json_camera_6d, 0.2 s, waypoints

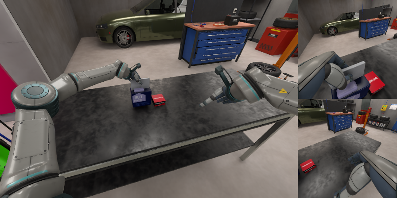R 262 4 541, -42 44 79, 75 -32 57, 93, tips 15 -10 122, 21 103 119, 4 105 123, -13 105 119, -28 101 98. L -53 -107 798, 51 58 64, 20 64 -74, 5, tips 16 -39 120, 21 -59 122, 4 -59 122, -12 -58 119, -27 -58 108. Camera 632, 0 -76 -65
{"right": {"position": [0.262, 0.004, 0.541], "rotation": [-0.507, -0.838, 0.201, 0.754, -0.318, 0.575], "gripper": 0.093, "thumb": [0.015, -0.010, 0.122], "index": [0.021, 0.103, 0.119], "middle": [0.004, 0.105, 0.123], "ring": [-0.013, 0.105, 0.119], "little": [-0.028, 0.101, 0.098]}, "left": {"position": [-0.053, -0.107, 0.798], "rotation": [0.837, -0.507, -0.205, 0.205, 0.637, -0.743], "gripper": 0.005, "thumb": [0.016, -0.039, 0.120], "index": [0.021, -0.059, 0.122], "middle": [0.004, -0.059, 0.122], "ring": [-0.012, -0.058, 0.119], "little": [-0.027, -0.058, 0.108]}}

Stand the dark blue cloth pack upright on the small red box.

{"right": {"position": [0.262, 0.005, 0.539], "rotation": [-0.507, -0.839, 0.200, 0.754, -0.319, 0.574], "gripper": 0.093, "thumb": [0.015, -0.010, 0.122], "index": [0.021, 0.103, 0.119], "middle": [0.004, 0.105, 0.123], "ring": [-0.013, 0.105, 0.119], "little": [-0.028, 0.101, 0.098]}, "left": {"position": [-0.003, -0.151, 0.773], "rotation": [0.838, -0.505, -0.208, 0.202, 0.640, -0.742], "gripper": 0.000, "thumb": [0.018, -0.058, 0.111], "index": [0.020, -0.046, 0.118], "middle": [0.004, -0.055, 0.120], "ring": [-0.012, -0.056, 0.119], "little": [-0.027, -0.057, 0.108]}}
